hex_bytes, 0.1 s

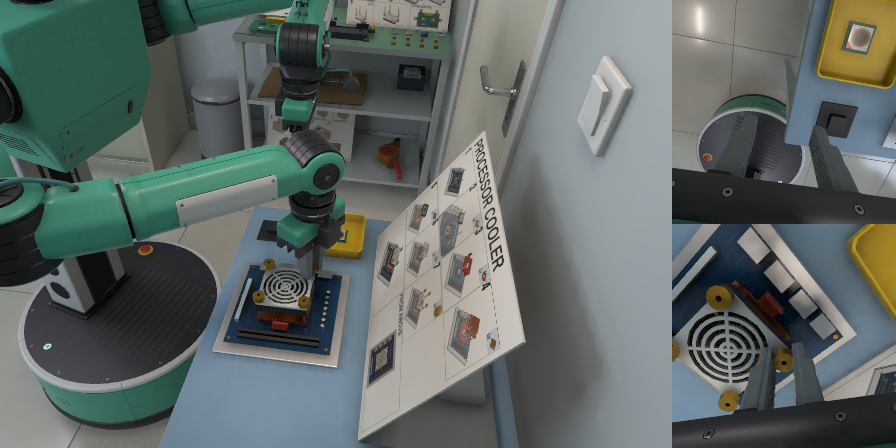R -17 598 578, 0 100 -1, 62 1 78, 16. L -48 536 836, -1 100 -1, -13 -1 -99, 48. Camera 675, 3 66 76, 100 -4 0

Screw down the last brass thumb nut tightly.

800800800800803AAAE8E8008008008008008008F4
